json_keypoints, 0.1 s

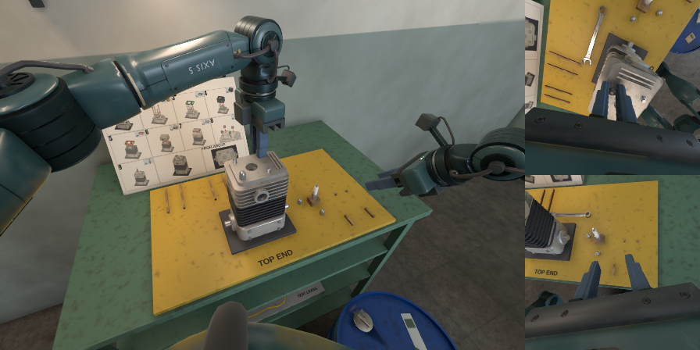R 450 -316 169, 58 33 -74, 50 -87 0, 40. L 518 -53 230, 0 0 -100, -91 -42 0, 12. Base. Head -7 41. Camera 113 -10 513, 75 -9 -66, -12 -99 0
{"right": {"points": [380.6, -355.2, 258.1, 435.4, -289.6, 168.7, 465.2, -341.5, 168.9]}, "left": {"points": [517.7, -53.3, 349.9, 503.3, -59.9, 229.9, 532.4, -46.6, 230.0]}, "base": [0.0, 0.0, 0.000], "head": [-0.124, 0.720]}

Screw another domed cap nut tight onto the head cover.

{"right": {"points": [380.7, -355.0, 258.0, 435.5, -289.4, 168.5, 465.3, -341.3, 168.8]}, "left": {"points": [518.8, -52.3, 349.9, 505.5, -51.8, 229.9, 532.5, -52.9, 230.0]}}
